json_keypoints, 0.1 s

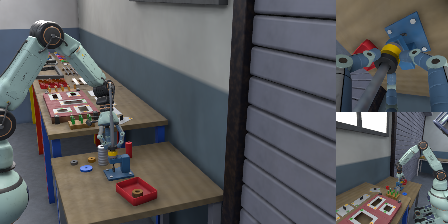R 399 -66 134, -11 -39 -91, 95 22 -21, 38, tips 0 -28 146, 19 11 144, -27 15 147. Base. Camera -319 -1431 753, 57 77 -29, 80 -60 0
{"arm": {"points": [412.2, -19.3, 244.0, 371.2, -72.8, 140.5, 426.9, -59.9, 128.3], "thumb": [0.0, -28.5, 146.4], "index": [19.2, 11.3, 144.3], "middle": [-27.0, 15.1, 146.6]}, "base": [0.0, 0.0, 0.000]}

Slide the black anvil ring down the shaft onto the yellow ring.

{"arm": {"points": [411.2, -18.6, 235.1, 377.8, -70.4, 129.9, 419.0, -61.1, 121.1], "thumb": [0.0, -26.0, 145.9], "index": [19.1, 11.3, 144.4], "middle": [-24.0, 11.6, 146.1]}, "base": [-0.1, 0.0, 0.000]}
